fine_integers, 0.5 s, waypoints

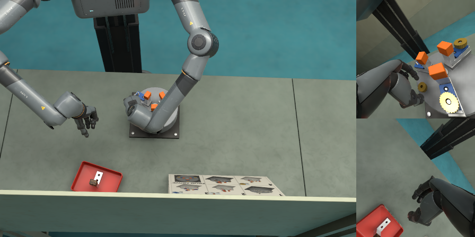R 509 -150 207, 52 8 -85, -83 27 -48, 33, tips 16 22 123, 26 72 125, 6 72 124, -13 41 66. L 423 46 133, 0 1 -100, 98 22 0, 23, tips 17 -19 123, 26 -73 124, 6 -44 75, -13 -40 67. Camera 1108 42 1641, -38 10 -92, 15 99 5
50858,-15002,20702,-16139,20837,-3562,3317,1619,2202,12327,2578,7159,12451,560,7177,12450,-1315,4061,6620,42251,4577,13253,-19606,-24455,-89,2333,1662,-1885,12339,2596,-7349,12443,560,-4386,7470,-1308,-3998,6672

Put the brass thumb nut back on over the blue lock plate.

50873,-14972,20750,-16143,20836,-3559,3299,1629,2207,12328,2603,7076,12447,560,7181,12446,-1334,4059,6630,41924,4542,10733,-19601,-24448,-89,2308,1628,-1863,12337,2519,-7265,12537,560,-4388,7481,-1311,-4008,6654
